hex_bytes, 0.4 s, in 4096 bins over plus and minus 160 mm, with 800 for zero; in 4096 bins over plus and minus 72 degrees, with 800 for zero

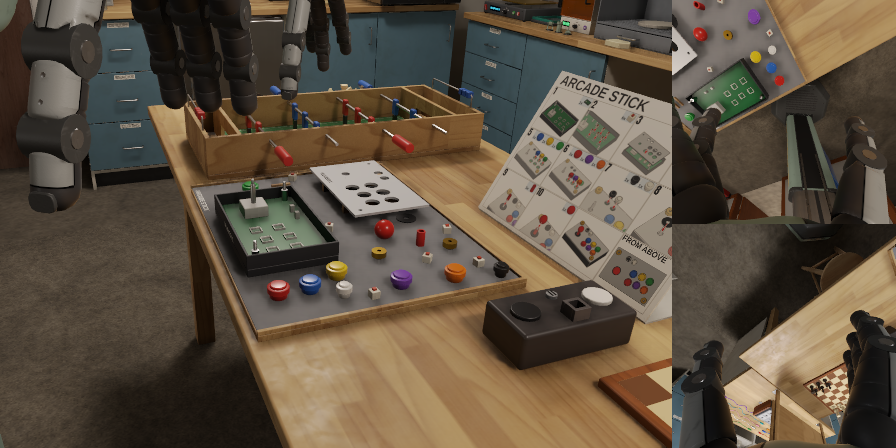R -92 91 305, 0 100 0, 23 0 97, 126, tips 0 -75 145, 23 74 147, 0 74 147, -23 74 147. L -30 161 751, 0 100 0, -23 0 -97, 126, tips 0 76 145, 23 -103 129, 0 -74 147, -23 -103 129. Base. Camera 507, 1 44 90, 100 -2 0

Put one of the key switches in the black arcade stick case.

8088287F58047FE8000008008008008008008008008008008008008007F87DB8037FC8028000008008008008008008008008008008008008007F4810800
